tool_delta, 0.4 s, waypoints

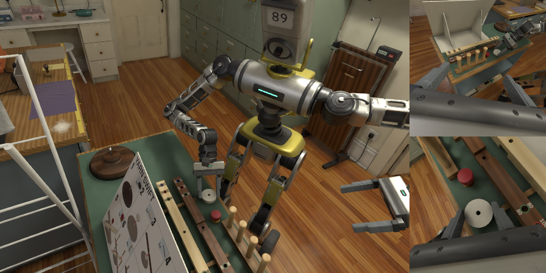R 52 738 576, 7 81 -58, -99 0 -13, 55. L 382 498 363, -86 49 15, 21 7 97, 110. Base. Camera 783, 3 63 78, 100 -5 0

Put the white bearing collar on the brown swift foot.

R523559465495500507490 L500500500 B500500500
